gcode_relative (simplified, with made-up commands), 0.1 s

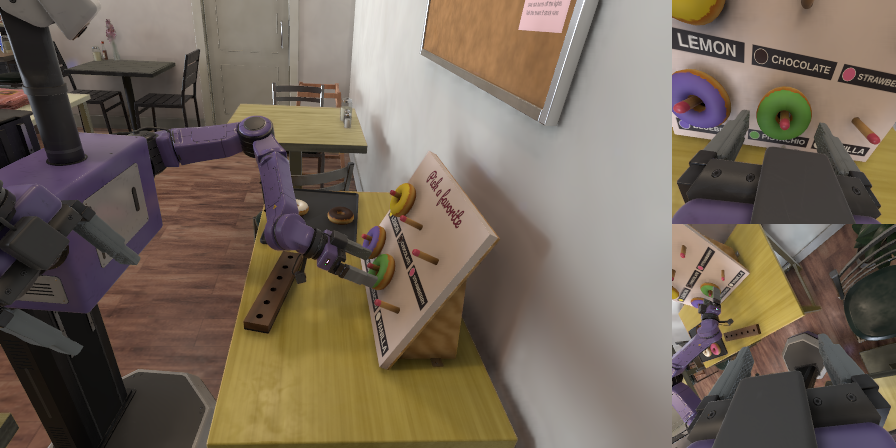R 340 -395 372, 36 32 -88, -20 -89 -40, 94. L 658 50 113, 90 9 -43, 10 -100 0, 94. Camera 594 -702 658, -2 87 -50, 100 5 5

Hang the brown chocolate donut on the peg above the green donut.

T2 G91 G1 X-11.0 Y15.9 Z2.6 A-0.4 B3.1 C0.5 S94.0
